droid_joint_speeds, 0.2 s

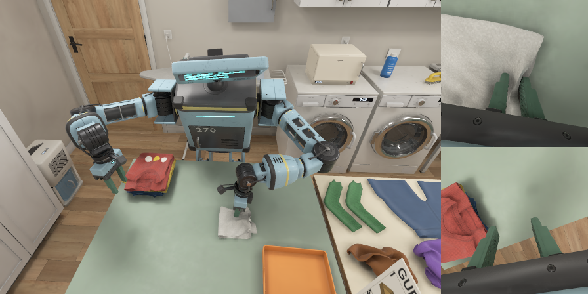R joints 121 61 -77 103 101 -99 -36, 490 -323 209, 3 14 -99, 98 -18 1, 49. L joints 103 37 -90 114 77 -79 -15, 439 105 15, 3 -14 -99, -100 5 -4, 18. Torso joints 414. Base. Camera 1083 93 869, -78 -6 -62, -7 100 -1

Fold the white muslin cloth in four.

[0.00, 0.00, 0.00, -0.01, 0.00, 0.00, 0.00, 0.56, 0.00, -0.01, 0.01, -0.06, 0.02, 0.00, -0.05, 0.84, 0.000, 0.000, 0.000, 0.00]
